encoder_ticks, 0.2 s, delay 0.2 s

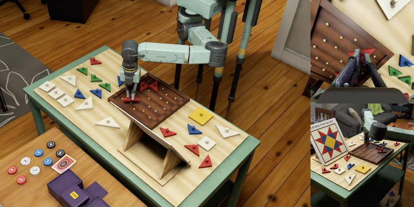R joints -61 104 83 110 74 92 95, 682 35 904, -1 0 -100, 58 -81 0, 10. Torso joints 619. Base. Camera 1541 945 2038, -54 -48 -69, -68 73 3
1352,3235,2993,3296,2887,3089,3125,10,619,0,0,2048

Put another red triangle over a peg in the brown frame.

1354,3231,3001,3302,2897,3084,3122,7,619,0,0,2048
